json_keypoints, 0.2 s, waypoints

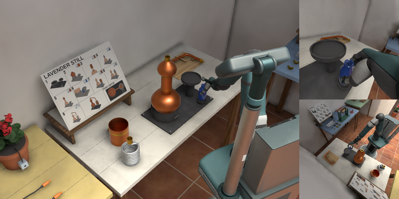R 564 -90 93, 37 34 -87, 67 -74 0, 37, tips 15 20 124, 21 72 125, 4 72 125. Base. Camera -605 764 1264, 69 -31 -66, -41 -91 0
{"arm": {"points": [519.1, -130.7, 196.4, 544.3, -69.1, 92.5, 582.8, -111.2, 92.6], "thumb": [14.8, 19.7, 124.2], "index": [20.5, 71.7, 125.0], "middle": [3.6, 71.7, 124.8]}, "base": [0.0, 0.0, 0.000]}

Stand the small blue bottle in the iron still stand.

{"arm": {"points": [520.3, -130.9, 184.5, 549.8, -74.8, 80.4, 578.7, -106.3, 80.4], "thumb": [18.2, 54.6, 112.9], "index": [20.1, 48.9, 118.1], "middle": [4.2, 60.1, 120.9]}}
